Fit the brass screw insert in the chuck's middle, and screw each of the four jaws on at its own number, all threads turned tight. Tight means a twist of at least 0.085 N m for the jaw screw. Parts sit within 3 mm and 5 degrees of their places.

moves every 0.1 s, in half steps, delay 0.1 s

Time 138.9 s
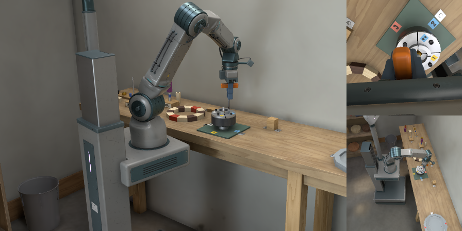C519 R557646729500600500485500401017e514551662

R498500499498610499500e503502497
R498500499499610502500e504504495
R498500499499610502500e501502496
R498500499500602500500e501500498
R498500499500566500500
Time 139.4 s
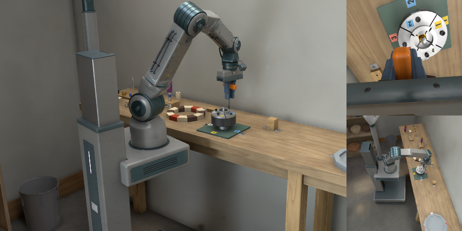C519 R557646729500600500408500461017e514551662

hold
hold
hold
R499490502
R499482502500492500500
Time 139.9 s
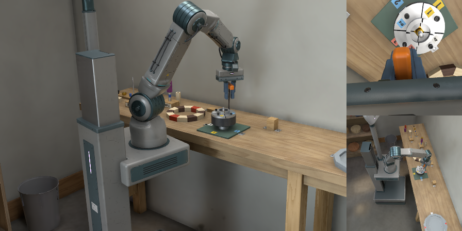C519 R556644729500600500402500478017e513550662

R501486503502454501500e517514477
R504494501502414501500e541532460
R504500500502394501500
R501500503503390499500
R500500504503390499500e554548465
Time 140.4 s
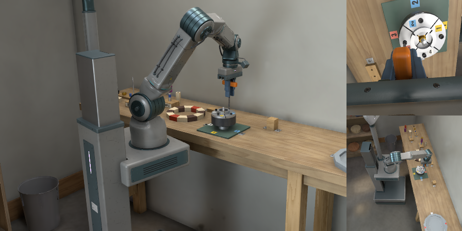C519 R557643729500600500442500419017e522558653

R501500503500390500500
R499502502500390500500e554556471
R497500503502390501500
R499500504502390501500
R499500504502392501500e545558483
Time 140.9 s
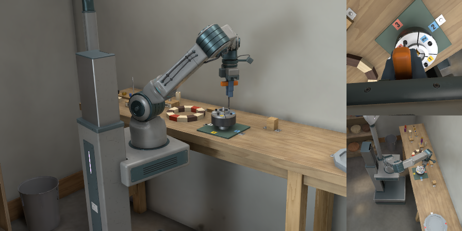C519 R557643730500600500539500408017e535572646

R497502503503390499500
R497500501503390499500
R496500500500390500500e539556493
R496500500500390500500
R498502499500390500500e535558498
